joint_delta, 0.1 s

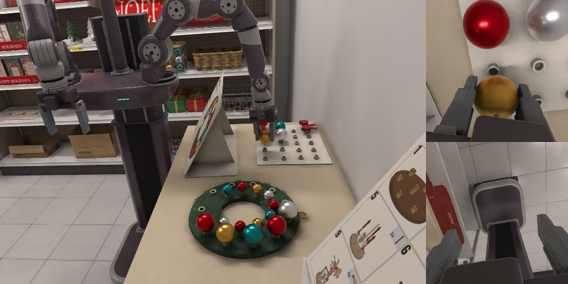R joints -29 5 34 104 0 37 29, 348 -28 262, 0 0 -100, 0 -100 0, 94. L joints 89 39 38 90 1 9 73, 66 563 70, 0 7 -100, 30 95 6, 48. Torso joints 819. Base. Camera 1136 501 616, -88 -12 -46, -9 99 -8

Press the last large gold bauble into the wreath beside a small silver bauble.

R500501500499500500500500 L451453482525494542515490 B500500500
